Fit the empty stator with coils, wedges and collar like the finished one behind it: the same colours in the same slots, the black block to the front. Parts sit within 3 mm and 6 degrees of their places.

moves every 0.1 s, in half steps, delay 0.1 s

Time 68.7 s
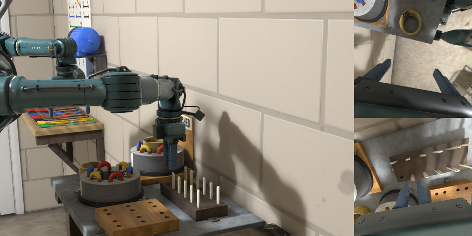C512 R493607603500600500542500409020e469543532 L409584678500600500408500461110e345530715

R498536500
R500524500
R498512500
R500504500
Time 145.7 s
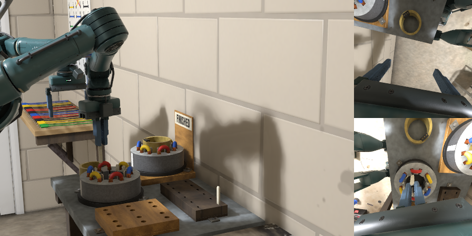C512 R443595619500600500578501563009e460511551 L409584678500600500408500461110e345530715

R502536500
R500536500
R498540500
R500544500
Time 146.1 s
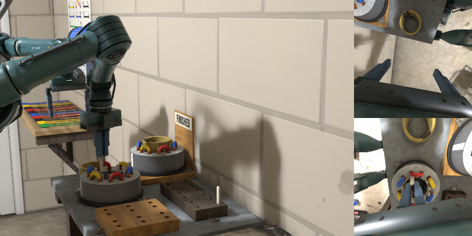C512 R444603619499600500578501563009e461515553 L409584678500600500408500461110e345530715

R500546500e502518514
R500540500
R500530500
R500516500
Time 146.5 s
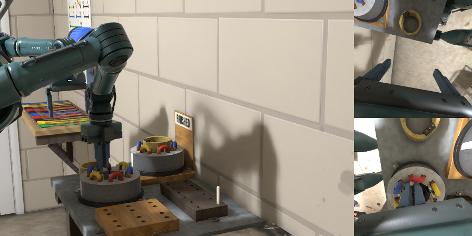C512 R443612619499600500578501563009e462519556 L409584678500600500408500461110e345530715

hold
hold
R500502500500500498510
R500502500500500498505
R500502500500500500500
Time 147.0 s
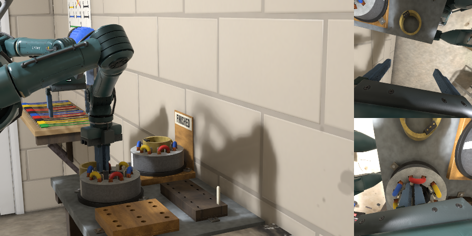C512 R443613619499600500578501563010e462520556 L409584678500600500408500461110e345530715

hold
R500490500
R500472500
R500456500
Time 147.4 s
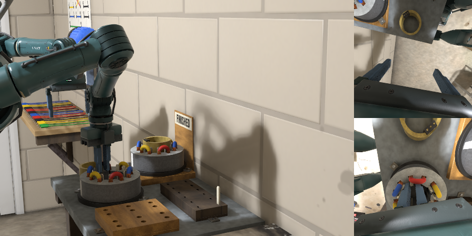C512 R443613619499600500578501563014e462520556 L409584678500600500408500461110e345530715

R500448500
R513454491500492500506
R539472476500480500500
R560490465500470500500e512502449
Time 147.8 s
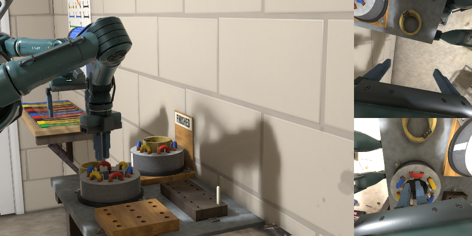C512 R444603618499600500576500565018e461516552 L409584678500600500408500461110e345530715

R573500456500466500500
R578502453500464500500
R580504451500462500500
R580504453500462498500
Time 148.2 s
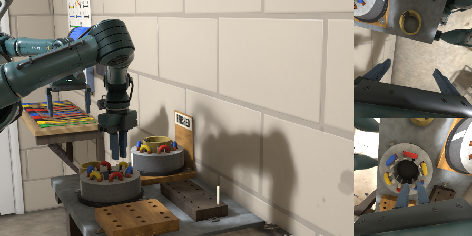C512 R459602610499600500559500581020e464518540 L409584678500600500408500461110e345530715

R580504451498462498500
R580506453498464498500e503514458
R578506453500464500500e502514464
R580506453500462500500
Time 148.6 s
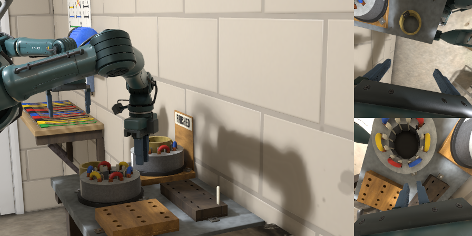C512 R476603600500600500535500594020e466522530 L409584678500600500408500461110e345530715

R578506453500462500500
R578506453500464498500
R580506453500464498500
R578508453498462498500
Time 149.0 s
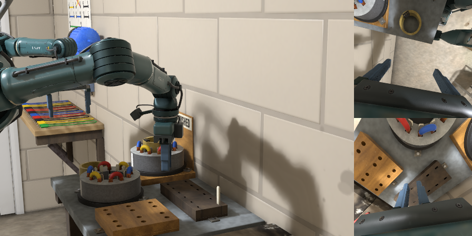C512 R492604590499600501509500600020e466527523 L409584678500600500408500461110e345530716

R578508453498462498500e503516494
R578506453500464498500e502516496
R578508453500464500500e504518504
R569508458500464500500
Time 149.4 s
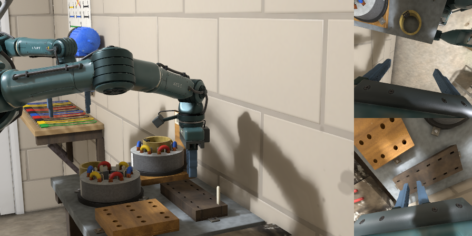C512 R511606579500600500480500598020e467532521 L409584678500600500408500461110e345530716

R558506466500464498500
R537504480500474498500
R515502490
R504500498498496500500
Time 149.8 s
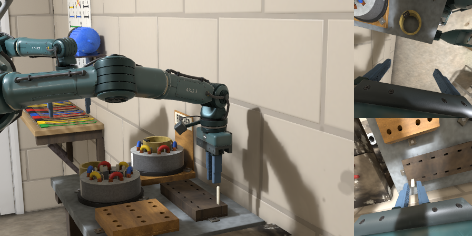C512 R521607573500600501460499592020e468535522 L409584678500600500408500461110e345530715

hold
hold
hold
R498518500
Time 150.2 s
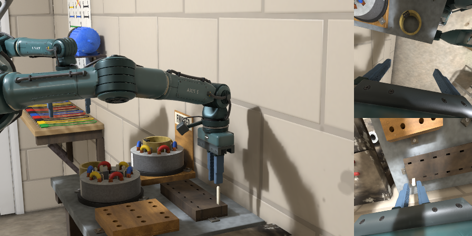C512 R522607573500600500458500591020e468535523 L409584678500600500408500461110e345530715

R498534500500502500500
R498536500
R500526500
hold
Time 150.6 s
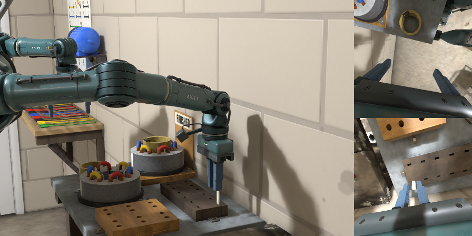C512 R521612572499600500459500591020e468538523 L409584678500600500408500461110e345530715

R500504500
hold
R500500500500500500480
hold
hold
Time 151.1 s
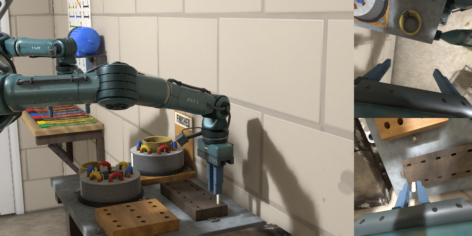C512 R521614572500600500459500591019e468539523 L409584678500600500408500461110e345530715

hold
hold
hold
R500492500
R500480500
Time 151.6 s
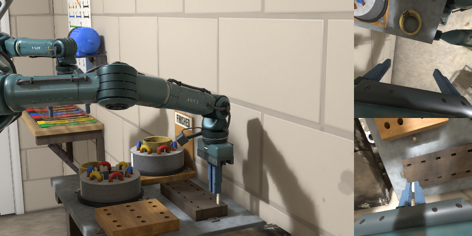C512 R521614572500600500459500591009e468539523 L409584678500600500408500461110e345530715

R500458502
R500438502e495470493
R493428505502492500500e493460491
R481430512500480500500
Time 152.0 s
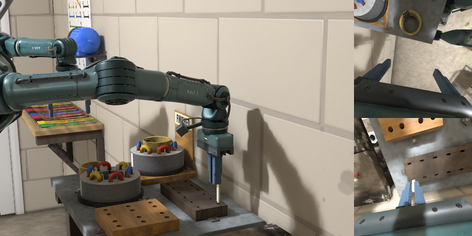C512 R521606573500600500459500591009e468535522 L409584678500600500408500461110e345530715

R463444524500470500500
R445454538500466500500
R430468548500464500500
R424478550500464500500
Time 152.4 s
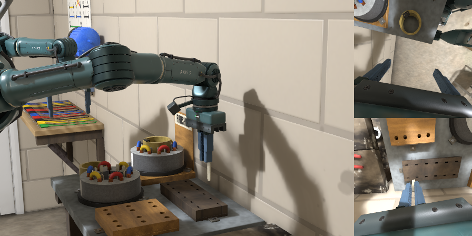C512 R514593577500600500443500582009e466528520 L409584678500600500408500461110e345530715

R424486552500462502500e497480508
R424490552500464502500
R421494555500464502500
R421498553500464500500
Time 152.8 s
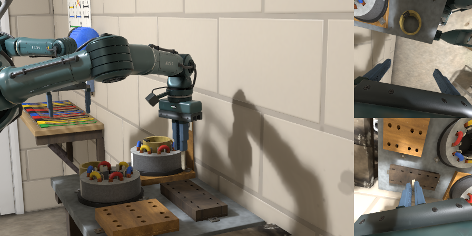C512 R498589588500600500423500564009e465524521 L410584678500600500408500461110e345530716

R422500551500464500500
R422502551500462500500e500488532
R421502553500464502500e500488538
R421504553500464502500e499490540
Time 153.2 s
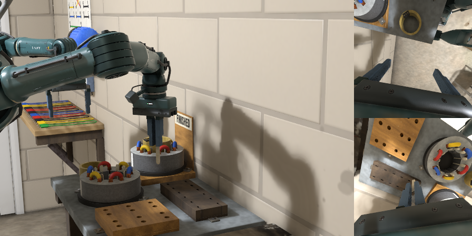C512 R481589599501600500409501541009e466522526 L409584678500600500408500461110e345530716

R422506551500464500500
R424506552500464500500
R421508553500464500500
R422510551500464500500
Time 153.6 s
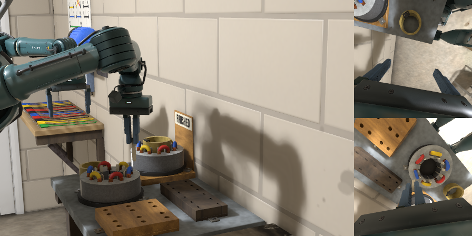C512 R465590610501600499401501515009e466521536 L409584678500600500408500461110e345530716

R430510546502464500500
R443508538502466502500e493500545
R463506524500476502500
R485502510500490500500
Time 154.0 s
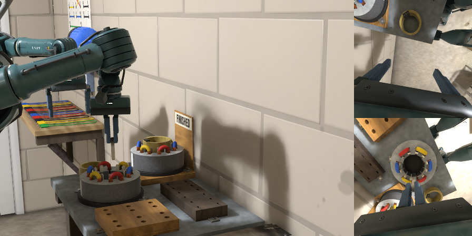C512 R450592619500600500401500489009e465521547 L409584678500600500408500461110e345530716

hold
hold
R502500500500500500500
R502508500498500500500
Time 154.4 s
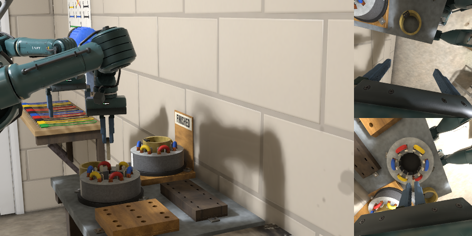C512 R448593621500600500401500484009e464521549 L409584678500600500408500461110e345530716

R502524500496498500500
R502536500496498498500
R502538500
R500536500
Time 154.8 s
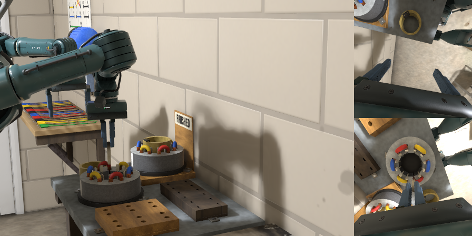C512 R448597621501600498401500483009e464523551 L409584678500600500408500461110e345530715

R500538500
R500542500
R500546500
R500544500e501518510
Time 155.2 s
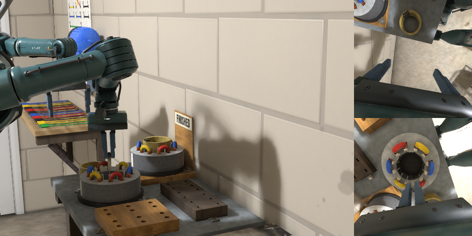C512 R448605621501600498401501483010e465528552 L409584678500600500408500461110e345530715

R500538500
R500524500498500500500
hold
hold
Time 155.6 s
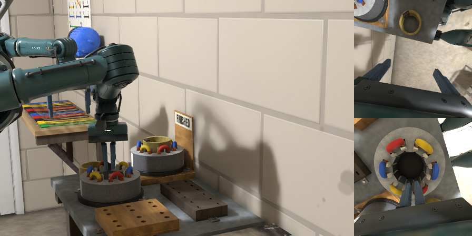C512 R448613621501600497401501484009e465531554 L409584678500600500408500461110e345530715

hold
R500500500500500500510 L509510491500498500500
R500496500500500500504 L518520482500496500500
R500482500 L525526475498494502500
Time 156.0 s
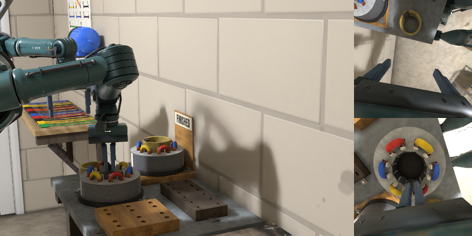C512 R448613621501600497401501484010e465531554 L410585677500600500408500460110e346530715

R502466500 L527526473498494500500
R502452500 L526528471500494500500
R500446496 L526526471500494500500
R505442478 L527528471500494500500e547492491
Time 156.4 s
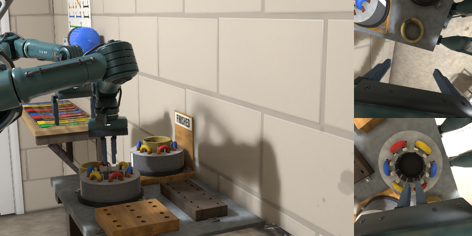C512 R448607621501600497401501484013e465528553 L415590672499600500410500456110e355529715

R511442455502500502500 L527526471500494500500
R520446430e504468416 L527528471500494500500
R522454412e499472403 L526530471498494500500
R525460406500500500500e494478397 L525532475498494500500
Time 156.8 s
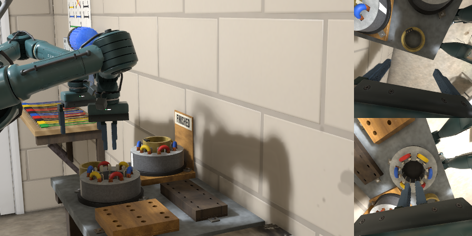C512 R451595612501600498401500484013e466522541 L421596666499600500412499452110e366528713

R525464404 L525532477500494500500
R526468400500500500500 L523534476500494500500
R526472398 L521536476500494500500
R526476398 L519538478500494500500
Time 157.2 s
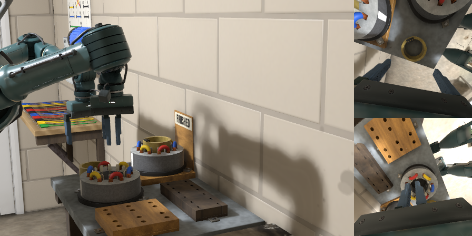C512 R456587592501600499401501484013e463519519 L426603660498600500415499448110e374530710

R528478400500500500500e462512395 L518538482
R528480399e454516396 L514534485500496500500
R528482399500500502500e449524402 L509524489500494500500
R526484396 L505512494
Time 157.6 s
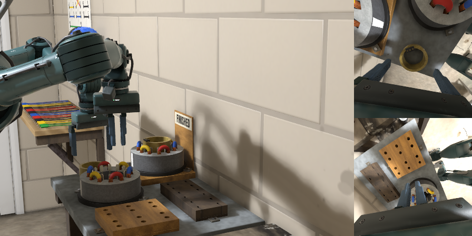C512 R462582570501600500401501484013e455522496 L430611657498600500416498445110e381534708

R526486398 L502504498
R522492416500500500500
R517496438
R510498467
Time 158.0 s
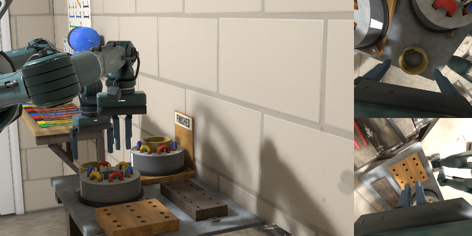C512 R467579549500600501401500484013e442531477 L430613656498600500417498444110e382534707

R505500489
hold
hold
L500514500500500498494
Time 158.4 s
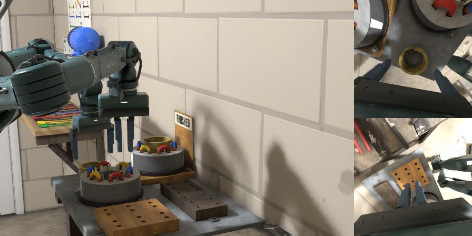C512 R468579546500600500401500483013e441532476 L430613656498600500417498444110e382534707

L498528498
L496540498
L498542500
L500534500e506508499
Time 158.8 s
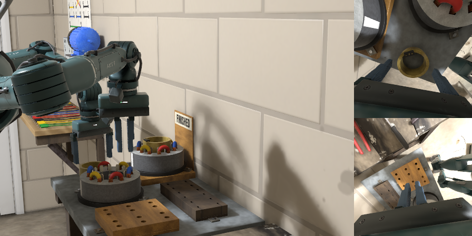C512 R468579546500600500401500484013e441532476 L430617655499600500417499444104e383537707

L500522500
L502510500
L500504500
L500500500
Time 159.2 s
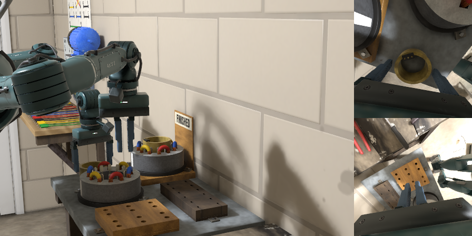C512 R468579546500600500401500484013e442532476 L430623656499600500417499444104e385539706

L500500500498498500460
L500500500500498500460
L500500500500500500460
L500500500500500500460
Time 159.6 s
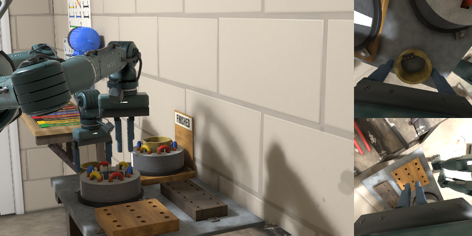C512 R468579546500600500401500484013e442532476 L430623656499600500418499443093e384539706

L500500500500500500490
L500500500500500500490
L500496500500500500490
L500482500
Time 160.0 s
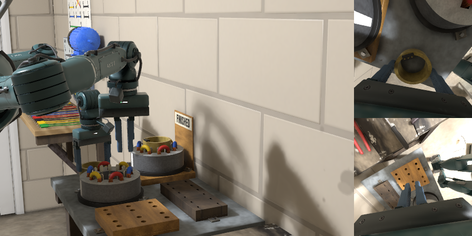C512 R468579546500600500401500484013e441532476 L430623656499600500418499443088e384539706

L500462500
L500434500
L500416500500502500500
L500430498500514500500
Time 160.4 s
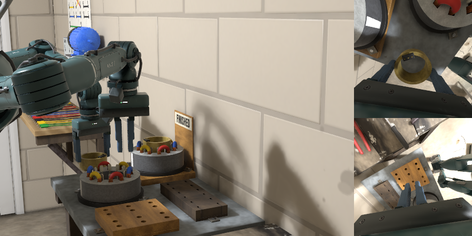C512 R468579546500600500401500484013e441532476 L430613656499600500418499443088e383535707

L500456496500528500500
L503470494500538500500
L505470491500540500500
L506472485500538500500
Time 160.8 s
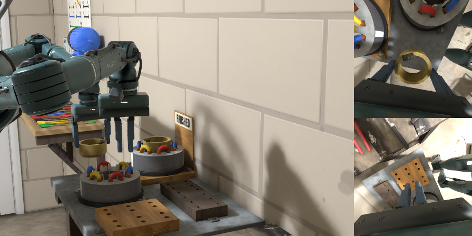C512 R468579546500600500401500484013e441532476 L431603655499600500408499462088e381531707

L508474479500538500500e516484488
L511480475500540500500e520484484
L513482473500540500500
L511486471500540500500
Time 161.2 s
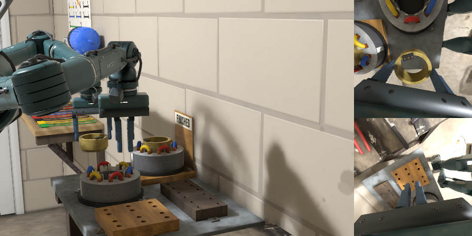C512 R468579546500600500401500484013e441532476 L433598650499600499401499490088e384528705

L513490471500538500500
L514494469500538500500
L514494469500540500500
L514494469500540500500
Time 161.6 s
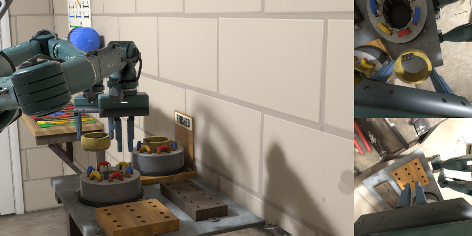C512 R468579546500600500401500484013e441532476 L435596644499600500402499518088e389527701

L514496469500538500500
L514500469500538500500
L514500469500538500500
L514500467500540500500
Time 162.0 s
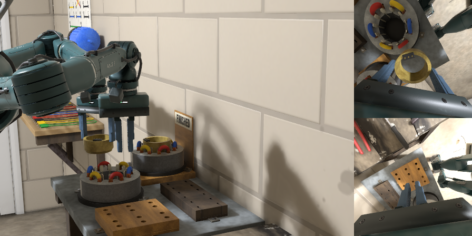C512 R468579546500600500401500484013e442532476 L438596638499600500411499546088e395528697

L514500467500540500500e525496477
L514502469500538498500
L514502469500538498500
L514504469500538500500
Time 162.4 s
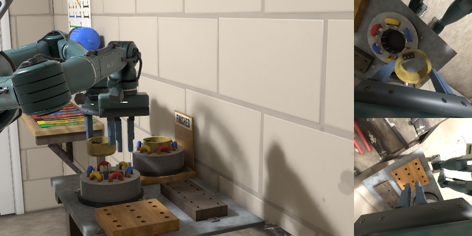C512 R468579546500600500401500484013e442532476 L441596631500600500428500569088e400528692

L514504469500540500500
L514504469500540500500
L514504469500538500500
L514506469500538500500
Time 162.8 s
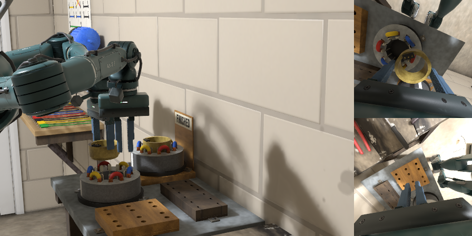C512 R468579546500600500401500484013e442532476 L444597625499600500451500587088e405529687

L514506469500540500500
L514506469500540500500
L514504469500538500500
L514506469500538498500
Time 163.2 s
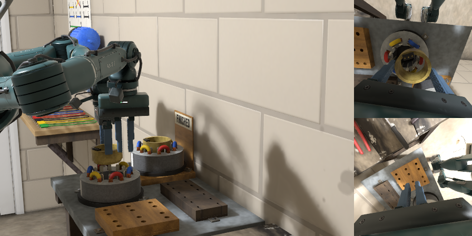C512 R468579546500600500401500484013e441532476 L447598618499600500478500598088e410531682

L511506471500538498500
L511506475500536500500
L508504481500532500500
L505502491500520500500
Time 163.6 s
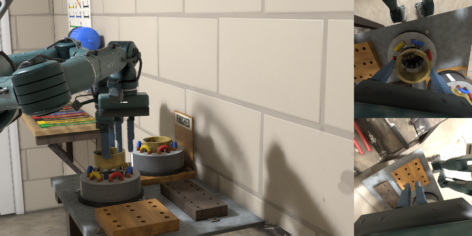C512 R468579546500600500401500484013e441532476 L450600612499600500505500600088e413533677

hold
hold
hold
hold
L496508502
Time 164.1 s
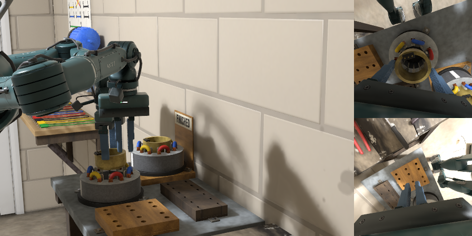C512 R468579546500600500401500484013e441532476 L450600612500600500511500599088e414534676

L494518503502500502500
L496526502
L500528500
L500526500
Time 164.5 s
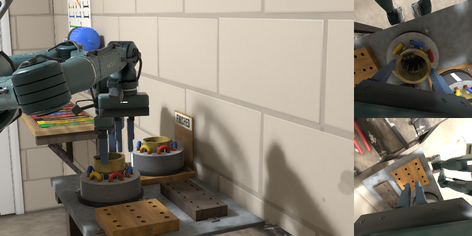C512 R468579546500600500401500484013e441532476 L449604612498600501511499599088e414535675

L500522500
L500518500
L500514500
L500508500
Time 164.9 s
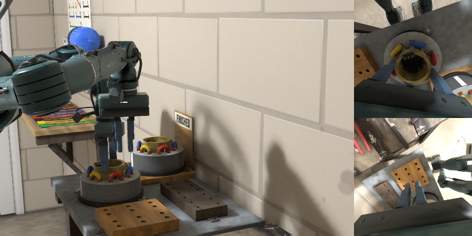C512 R468579546500600500401500484013e441532476 L449609612499600501511500599088e415538675

hold
hold
L500504500500500500510
hold
hold
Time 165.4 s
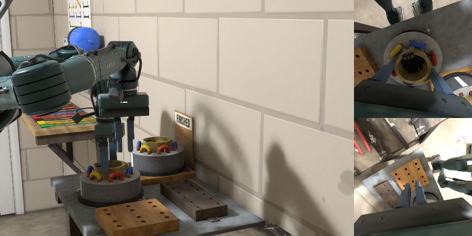C512 R468579546500600500401500484013e441532476 L449609612498600500511500599090e414539675

hold
L500490500
L500474500e498478500
L500452500
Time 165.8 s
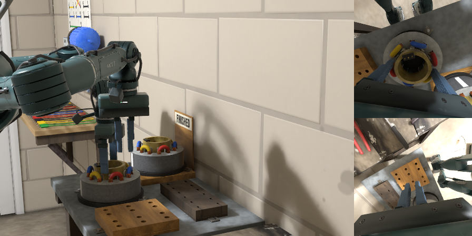C512 R468579546500600500401500484013e441532476 L449609612499600500511500599098e414538675

L500432500
L498420502
L498414500
L498422500
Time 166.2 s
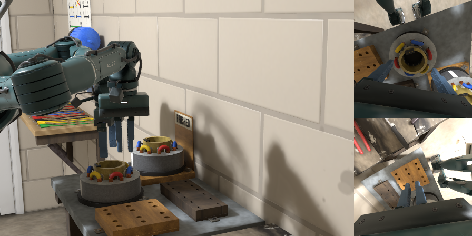C512 R468579546500600500401500484013e441532476 L449596612499600500511500599098e413531676

L500438500
L500460500
L500482500
L500496500
